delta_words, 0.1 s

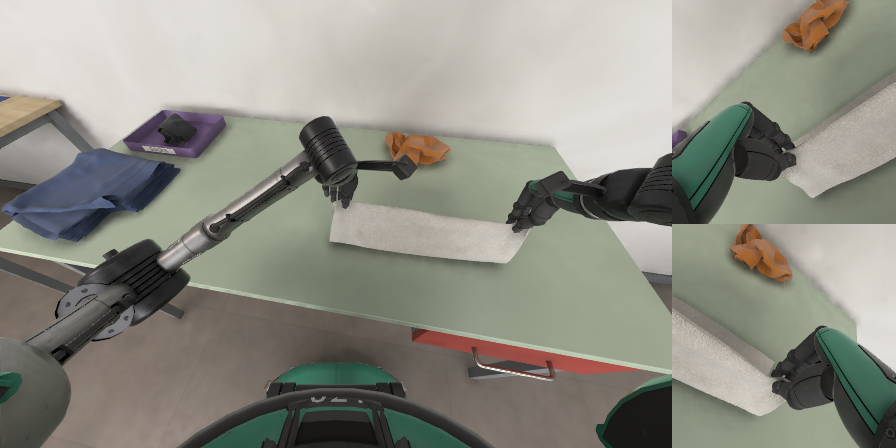R 370 365 280, -1 100 0, 17 1 99, 0, tips 14 36 124, 22 50 125, 2 50 126, -12 47 122, -28 49 109. L 22 365 343, 0 100 -1, -17 -1 -99, 0, tips 16 -40 125, 21 -54 126, 3 -50 126, -13 -47 122, -28 -49 109. Base. Head 0 46. Camera 1288, 0 80 60, 100 0 0

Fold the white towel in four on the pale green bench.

R left 2 up 22 near 9 tipaway 0t508545474i496474486m504487493r500500500l500500500 L left 1 up 23 near 9 tipaway 0 open 1t506456473i498527486m502514492r500500500l500500500 B500500500
